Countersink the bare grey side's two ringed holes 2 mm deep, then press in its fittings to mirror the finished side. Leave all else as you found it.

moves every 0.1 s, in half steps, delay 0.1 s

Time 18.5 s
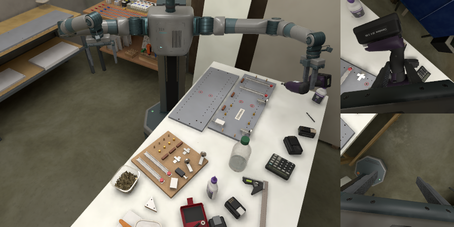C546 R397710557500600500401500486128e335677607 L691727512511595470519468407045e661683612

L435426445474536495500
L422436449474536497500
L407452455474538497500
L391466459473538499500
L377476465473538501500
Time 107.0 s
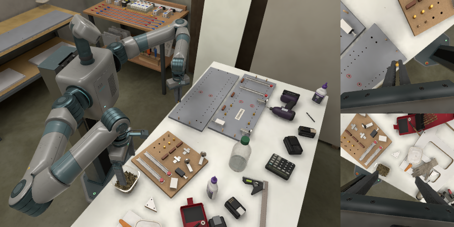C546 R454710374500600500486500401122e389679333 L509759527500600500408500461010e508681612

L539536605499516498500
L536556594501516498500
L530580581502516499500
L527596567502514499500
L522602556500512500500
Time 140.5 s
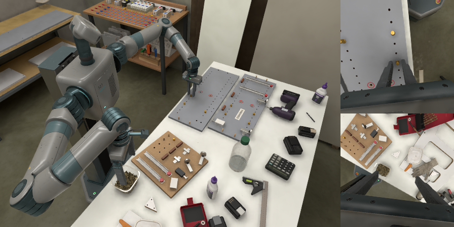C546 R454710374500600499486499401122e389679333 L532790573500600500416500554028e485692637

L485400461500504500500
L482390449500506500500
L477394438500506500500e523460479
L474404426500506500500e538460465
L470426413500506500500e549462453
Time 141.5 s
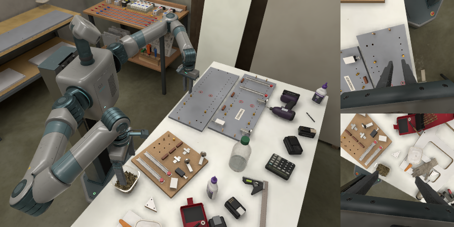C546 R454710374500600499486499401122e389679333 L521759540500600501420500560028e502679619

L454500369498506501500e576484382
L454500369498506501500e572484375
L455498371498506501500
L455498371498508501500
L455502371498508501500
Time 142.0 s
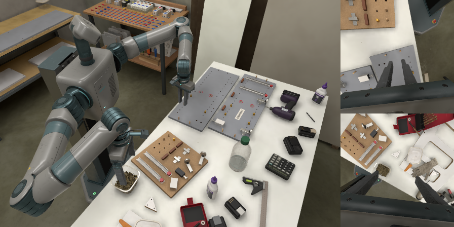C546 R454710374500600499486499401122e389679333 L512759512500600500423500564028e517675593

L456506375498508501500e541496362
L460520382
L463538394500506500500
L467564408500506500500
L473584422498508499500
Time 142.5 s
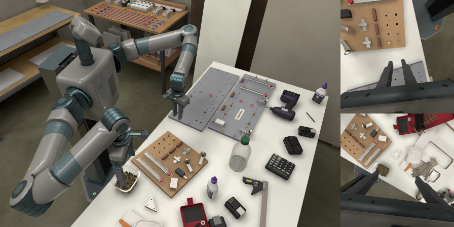C546 R453710374500600500486500401122e389679333 L505762489500600501426499567028e523676569

L477594438498506499500
L482592451498506499500
L487576466e503550449
L490558480
L494534491
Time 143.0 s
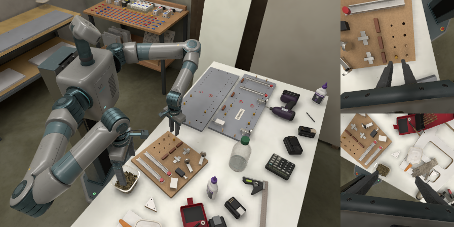C546 R454710374500600500486499401122e389679333 L500780475500600501429500571028e526688552

hold
hold
hold
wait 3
L501498504
hold
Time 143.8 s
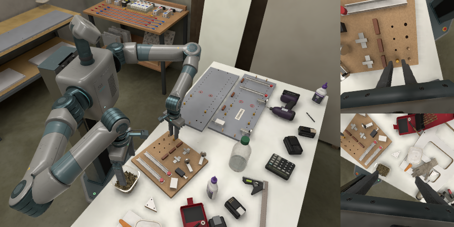C546 R453710374500600500486500401122e389679333 L499785474500600500429500571028e526691550

hold
hold
hold
L499510502
L499522502
L499532502
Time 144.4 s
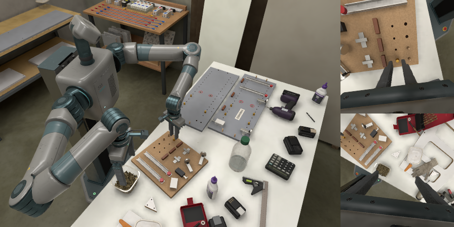C546 R453710374500600500486500401122e389679333 L500786474500600500429500571028e526692550

L499534502
L499532502
L499524502
L498514501
hold
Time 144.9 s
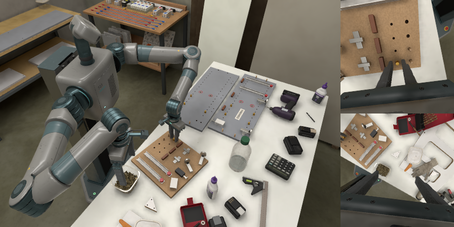C546 R454710374500600500486500401122e389679333 L500792474500600500429500571028e526696550

hold
L499498502
hold
hold
L499498502500500500472
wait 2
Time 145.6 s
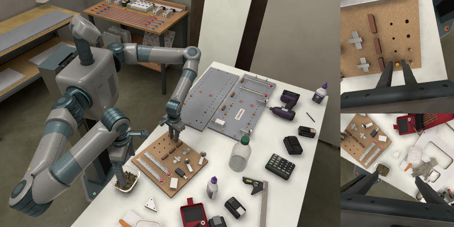C546 R453710374500600500486500401122e389679333 L500793474500600500429500571026e526697549

hold
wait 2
L499492502
L499486502
L501472502
L501458504
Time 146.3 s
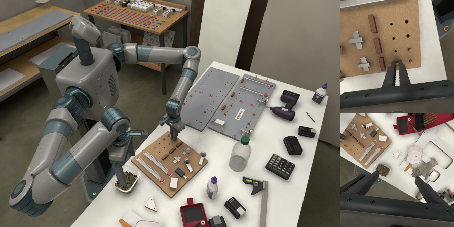C546 R453710374500600500486500401122e389679333 L500792474500600500429500571010e526696550

L507438511
L513420519500498500500
L521404532e498436544
L529394540500496500500e494428555
L539396552500494500500e490428571
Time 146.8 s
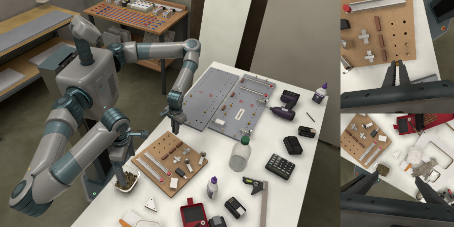C546 R453710374500600500486500401122e389679333 L502777477500600500429500570010e526687554

L548404562501492502500
L557424574501492502500
L569446585500492500500
L578470595500494500500
L584486604500494500500e474500602
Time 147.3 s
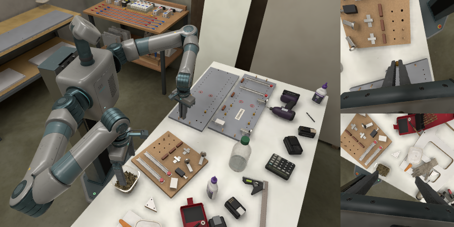C546 R453710374500600500486500401122e389679333 L516759493500600500425500566010e522676577

L587494607502494499500
L588498609502492499500
L588498609501492498500
L588500609499492498500
L588498609499494498500e467510571
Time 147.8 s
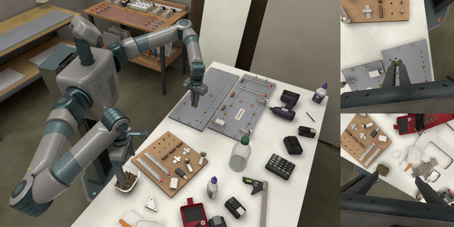C546 R453710374500600500486500401122e389679333 L533759513499600500422500562010e517677594

L588500609500494500500e469508562
L587504607502494499500e473510553
L584512602501492498500e478514541
L575530594501492498500e484520531
L568552583
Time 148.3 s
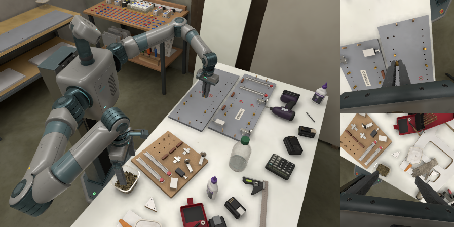C546 R454710374500600499486499401122e389679333 L552760536499600500419500558010e510679608

L557576572499494498500
L548596562499494498500
L539604552501492498500
L532598541e508540490
L522580529
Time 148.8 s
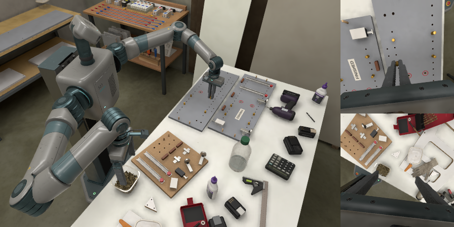C546 R454710374500600499486499401122e389679333 L564780550499600500416499554010e509690611

L513558517499498498500
L505534509
hold
hold
hold
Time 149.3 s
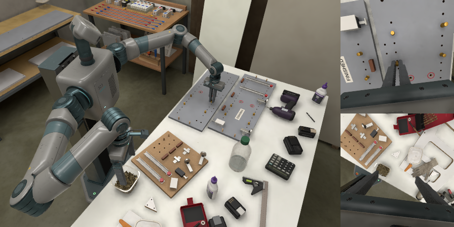C546 R454710374500600499486499401122e389679333 L566788553500600500415500553010e509693610

hold
hold
hold
L498498499
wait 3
L498502501
L498508499
L498512501
L498510501
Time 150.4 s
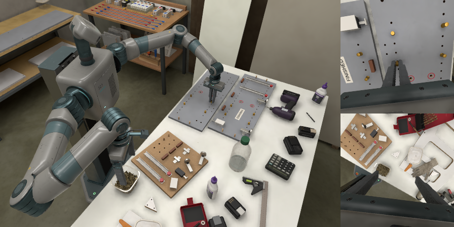C546 R454710374500600499486499401122e389679333 L566789552500600500415500553010e509693610

L498508501
L498508501
L498510501
L498510501
L498512501
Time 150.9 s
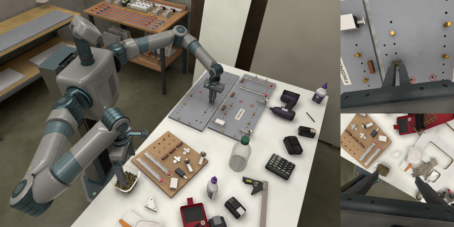C546 R454710374500600499486499401122e389679333 L566791552500600500415500553010e510694610

L498514501
hold
hold
hold
hold
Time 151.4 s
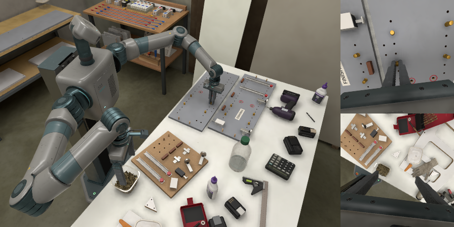C546 R453710374500600499486499401122e389679333 L566793552500600500415500553010e510695609

L498512501
L498516501
L499520502
L499522502
L497528503
L497534503
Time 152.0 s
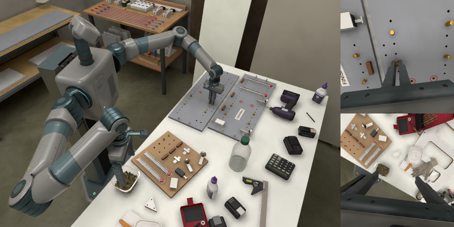C546 R453710374500600500486500401122e389679333 L566793552500600500415500553010e510696609

L497538503
L497544503
hold
hold
hold
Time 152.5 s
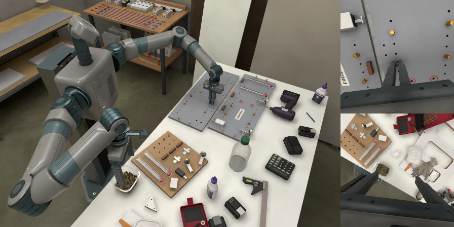C546 R453710374500600500486500401122e390679333 L566793552501600500415501553010e510696609

L497532503
L497522503
L499514502
L498506501
L498504501
L498500501
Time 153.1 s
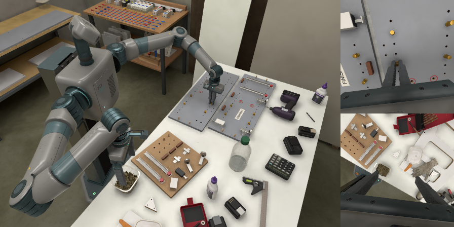C546 R453710374500600500486500401122e390679333 L566793552500600500415500553010e510696609

hold
hold
L499500498500500500518
hold
L498500501
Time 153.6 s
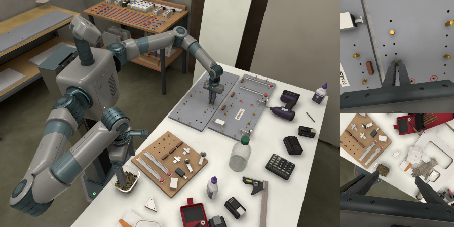C546 R454710374500600499486499401122e389679333 L566793552500600500415500553022e510696609

hold
hold
hold
hold
hold
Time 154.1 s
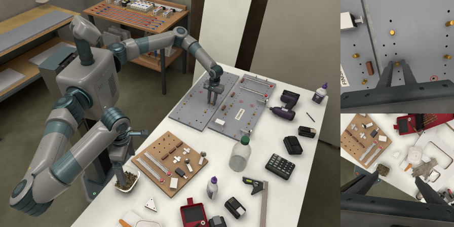C546 R454710374500600499486499401122e389679333 L566794552500600500415500553028e510696609

hold
hold
L498500501
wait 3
L498492501
L498484501
Re504498501 L496468499e502482499
L495452495e502472499
L488430485500502500500
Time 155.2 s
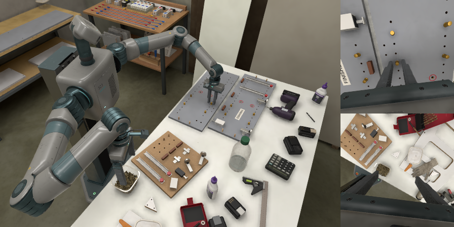C546 R454710374500600499486499401122e389679333 L566791552500600500415500553028e510695610

L481410474
L472394464500504500500
L465386454500504500500
L456392444500506500500
L449406433501506502500e509454479
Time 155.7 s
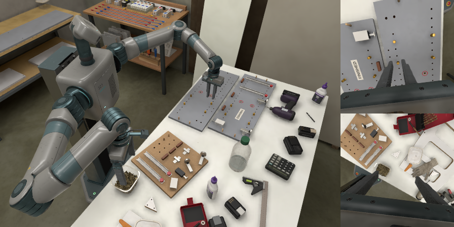C546 R454710374500600499486499401122e389679333 L561771545501600500417500555028e509686611

L437432420501506502500e516460467
L429456405499506502500e523468454
L422476397501506502500
L416490390500506500500
L414496389500506500500
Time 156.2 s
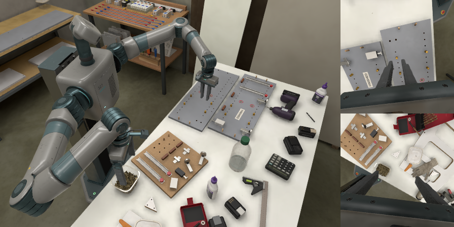C546 R454710374500600499486499401122e389679333 L547759527500600500419500559028e512678604

L413498387498506501500
L415498386e535490410
L415500386499506502500e534488404
L415498386e532488396
L413500387498506501500e528492391
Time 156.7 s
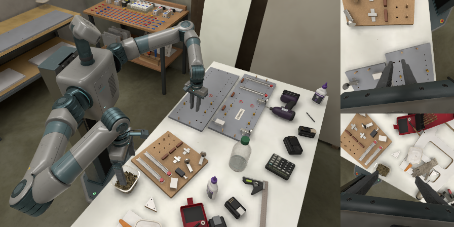C546 R454710374500600499486499401122e389679333 L529759502500600500422500562028e519676587

L413498387498506501500
L414498389500506500500
L414498389500506500500
L414500389500506500500e508498369
L416500388498506501500e501500367
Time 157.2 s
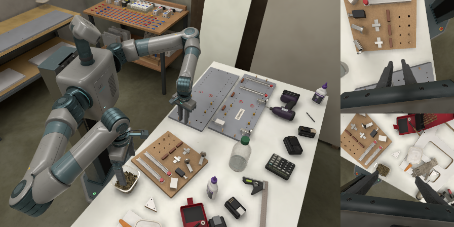C546 R453710374500600499486499401122e389679333 L511759478500600501424500565028e524674562

L416504390498506501500e494498371
L420516397498506501500
L427536406
L436560418498506501500
L446582430
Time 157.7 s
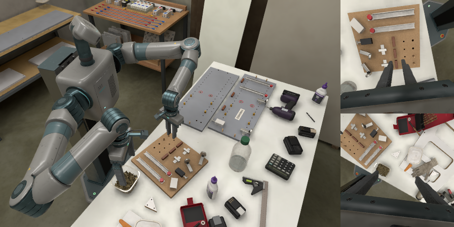C546 R453710374500600500486500401122e389679333 L495763455500600501427500568028e523675535

L456594444498506501500
L465594454
L473580470e489558453
Re502502499 L483562482498502501500e491540467
L490536492e496524485
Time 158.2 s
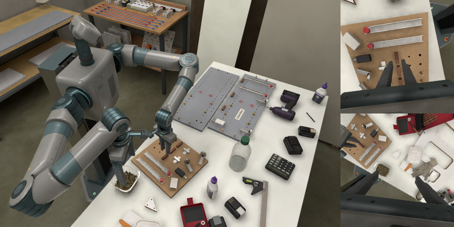C546 R454710374500600500486500401122e389679333 L487782444500600501429499570028e520688519

hold
hold
hold
hold
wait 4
L499508502
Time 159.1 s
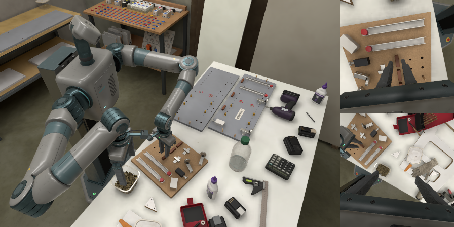C546 R453710374500600500486500401122e389679333 L486785443500600500430500571028e520691517

L499520502
L499532502
L501534502
L501530502
L499524502
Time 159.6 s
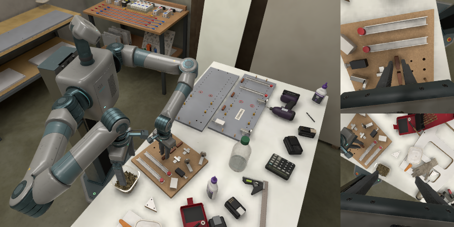C546 R454710374500600500486500401122e389679333 L486791443499600500430500571028e520695516

hold
hold
hold
hold
L499498502500500500472
hold
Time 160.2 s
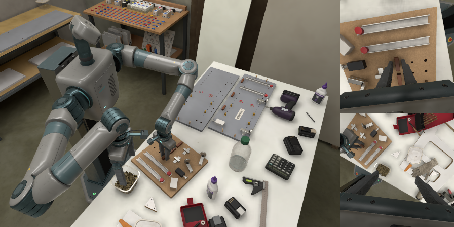C546 R453710374500600500486500401122e389679333 L486793443500600500429500571028e519697516

hold
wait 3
L499492502
L501486502
L501472504
L504458507
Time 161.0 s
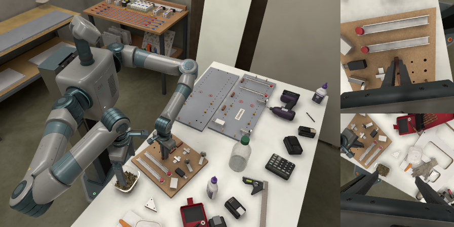C546 R453710374500600500486500401122e389679333 L486792443500600500429500571013e519696516

L514448521500498500500
L529446538
L548456562500496500500e519462569
Re502502499 L566466582500494500500e521466592
L579480599500494500500
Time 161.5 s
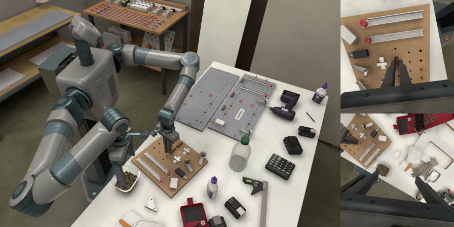C546 R453710374500600500486500401122e390679333 L492782450500600500428500570013e522690523

L587486607500492500500
L588498611502492499500
L591498612502492499500
L590498610502494499500e501492620
L591498612500494500500e496494615
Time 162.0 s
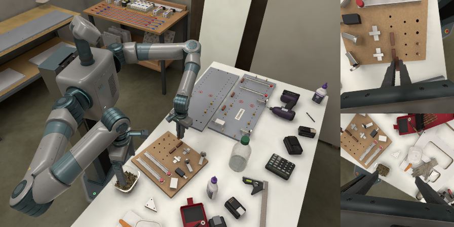C546 R453710374500600500486500401122e389679333 L511780472500600500425500566013e526686549

L591498612500492500500e491492610
L591498614499492498500
L591500612499492498500
L593498612499492498500
L593498612502492499500
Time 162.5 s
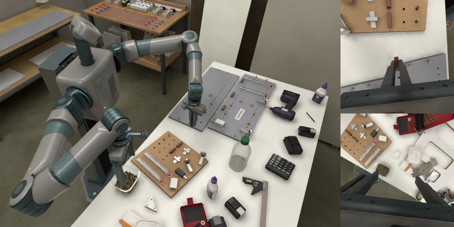C546 R453710374500600500486500401122e389679333 L533780498500600499421500561013e523686578

L591498612502492499500e477500577
L591498612502494499500e477500568
L591500612500494500500e478502562
L590504610499492498500
L587510607499492498500
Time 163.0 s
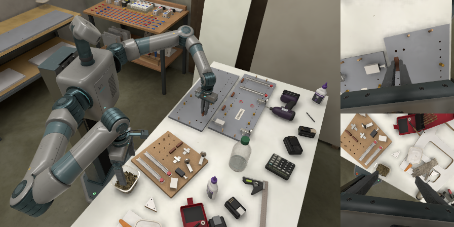C546 R454710374500600500486500401122e389679333 L552781521499600500418499557013e517686594

L578520597501492498500
L566530582
L547536558501496498500
L529534538
L514524521e503512495
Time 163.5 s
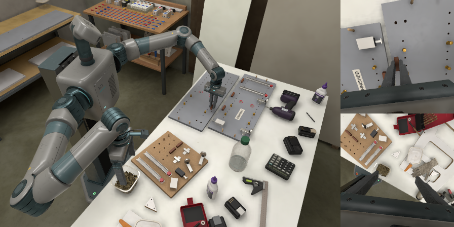C546 R454710374500600499486499401122e389679333 L565786536500600500416500554013e515690600

Le502500493
hold
hold
hold
hold
L498504501
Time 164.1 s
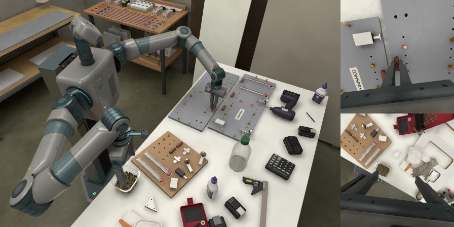C546 R454710374500600500486499401122e389679333 L566788538500600500416500554013e515691600

L498510501
L498512501
L500510500
L500508500
L498508501
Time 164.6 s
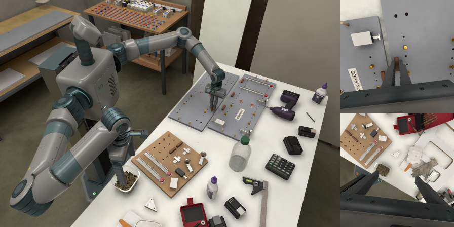C546 R454710374500600499486499401122e389679333 L566790538500600500416500553013e515692599

L498510501
L498512501
L498512501
L499512502
L499510502
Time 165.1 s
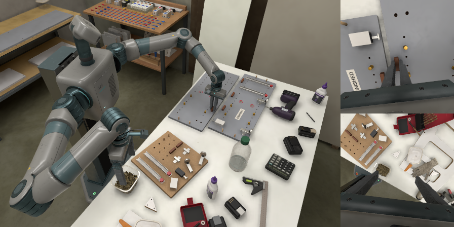C546 R453710374500600499486499401122e389679333 L566793538500600500416500554013e516693599

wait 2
L499508502
L499512502
L499518504
L497524505
L499518504
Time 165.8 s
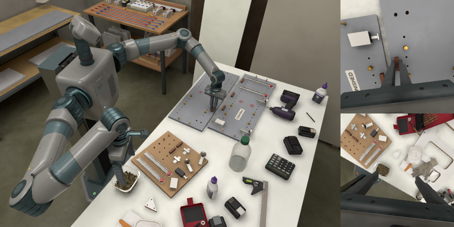C546 R453710374500600500486500401122e389679333 L566793538500600500416500554013e516694599

L499512502
L499506502
L499502502
hold
hold
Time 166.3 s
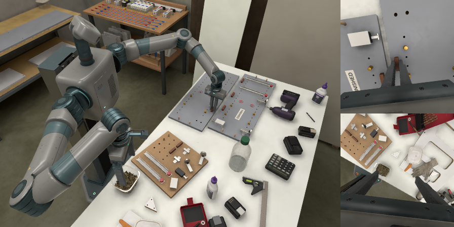C546 R454710374500600500486500401122e389679333 L566793538500600500416500554013e516694599

hold
L499502502500500500515
hold
hold
hold
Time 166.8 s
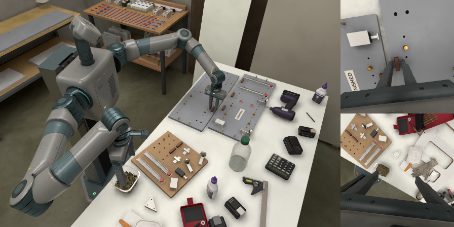C546 R454710374500600500486499401122e389679333 L566794538500600500416500554028e516694599

L498496501
hold
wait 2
L498492501
L498484501
L496468499
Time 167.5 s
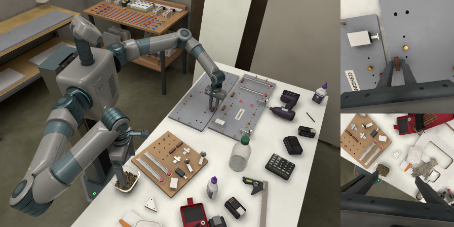C546 R454710374500600499486499401122e389679333 L566793538500600500416500554028e516694599

L493452496
L486430487e500464500
L480412479500502500500e498452501
L470396467500504500500
L462388459500506500500
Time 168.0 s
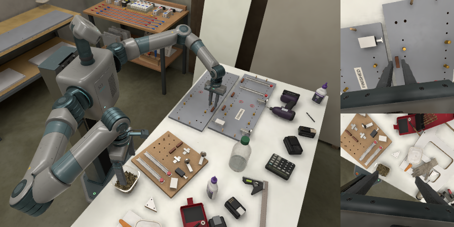C546 R454710374500600499486499401122e389679333 L564780535500600500416500554028e515688600

L454392446500506500500
L446406438500508500500
L434432425501508502500e512458461
L425454415501506502500
L418476404501506502500
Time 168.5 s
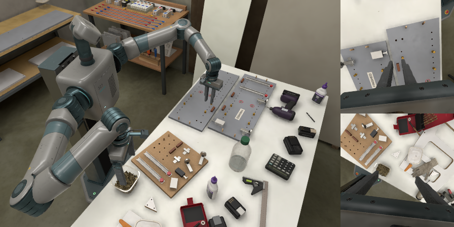C546 R454710374500600499486499401122e389679333 L552760520500600500419500559028e516676596

L412490397501506502500
L409496394500506500500e527488422
L409498392500508500500e526488414
L409498392498508501500e524488406
L409498392e521490403
